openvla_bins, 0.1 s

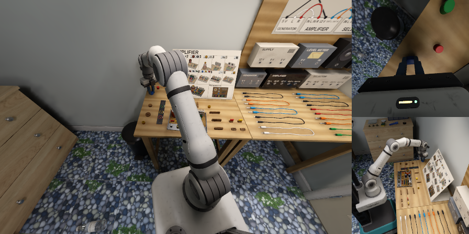R -174 -180 842, 0 65 76, 76 -50 42, 19. Base. Head -14 50. Camera 552, 0 -64 -77

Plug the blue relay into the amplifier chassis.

128 122 120 128 129 129 23 128 128 128 128 128
